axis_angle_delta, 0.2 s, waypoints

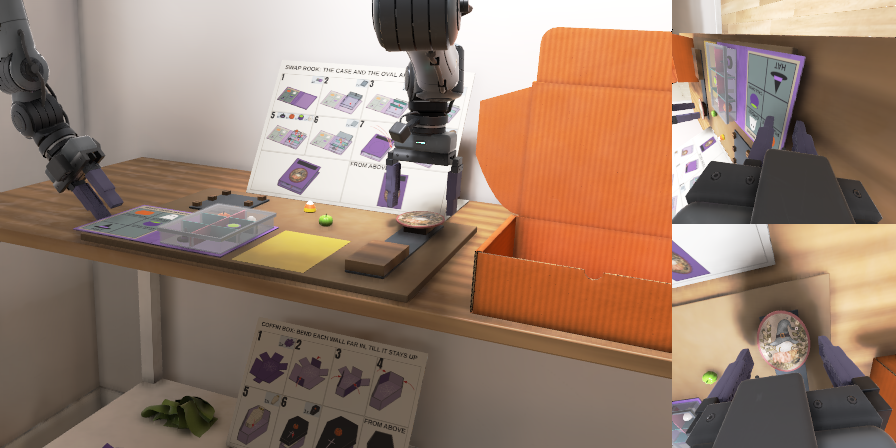R 379 -187 62, 0 0 -100, 0 -100 0, 94. L 180 319 29, 0 -71 -71, 0 71 -71, 29. Base. Camera -810 -559 376, 88 39 -28, 42 -91 3

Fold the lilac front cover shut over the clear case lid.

right position: 0.0 0.0 0.0
left position: 0.0 -0.7 -0.2
